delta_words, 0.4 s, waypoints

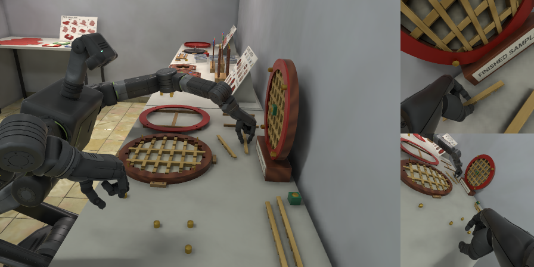R -173 394 515, 14 98 11, 77 -17 61, 16, tips 15 25 124, 15 69 125, 7 43 74, -10 41 66, -21 39 60. L 203 531 1091, 5 100 0, -100 5 4, 1, tips 15 -35 124, 16 -57 126, 6 -44 66, -10 -40 58, -21 -39 53. Base. Camera 547, 1 42 91, 100 -4 0

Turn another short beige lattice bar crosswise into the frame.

R right 0 close 1t500500500i500500500m500500500r500500500l500500500 L left 19 up 63 near 2 cw 6 close 1t502490497i501510497m500499497r500499498l500499499 B500500500
